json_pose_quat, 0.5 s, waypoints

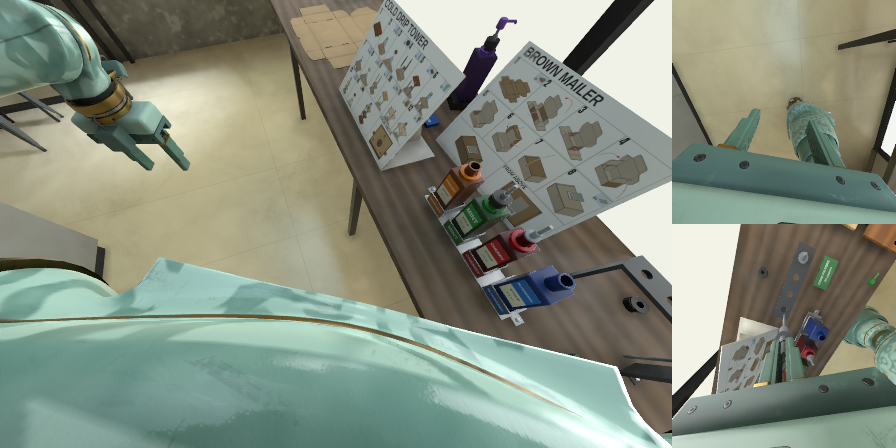R 342 -514 405, -1 0 -100, -92 40 1, 7. L 343 419 212, 0 0 -100, 22 -98 0, 64. Base. Camera 121 13 567, 42 10 -90, 22 -97 0
{"right": {"position": [0.342, -0.514, 0.405], "rotation": [0.006, 0.550, -0.835, -0.002], "gripper": 0.007}, "left": {"position": [0.343, 0.419, 0.212], "rotation": [0.002, 0.994, 0.109, -0.001], "gripper": 0.064}, "base": [0.000, 0.000, 0.000]}

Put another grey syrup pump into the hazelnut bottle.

{"right": {"position": [0.463, -0.370, 0.403], "rotation": [0.001, 0.550, -0.835, 0.000]}, "left": {"position": [0.343, 0.420, 0.212], "rotation": [0.003, 0.994, 0.109, -0.001]}}
